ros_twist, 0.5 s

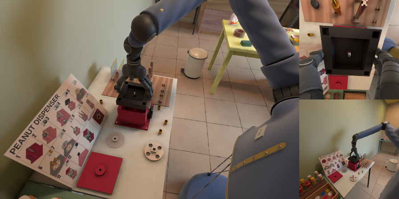R 719 -58 182, 0 0 -100, -96 -29 0, 144, tips 0 -84 177, 15 83 179, -15 83 179. Base. Camera 402 451 788, 28 -61 -74, -89 -46 5

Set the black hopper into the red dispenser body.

twist: {linear: {x: 0.000, y: 0.000, z: -0.024}, angular: {x: 0.00, y: 0.00, z: 0.00}}
gripper: {position: 0.129}
thumb: {thumb_x: 0.000, thumb_y: 0.000, thumb_z: 0.000}
index: {index_x: 0.000, index_y: 0.000, index_z: 0.000}
middle: {middle_x: 0.000, middle_y: 0.000, middle_z: 0.000}
cmd_vel: {linear: {x: 0.000, y: 0.000}, angular: {z: 0.000}}
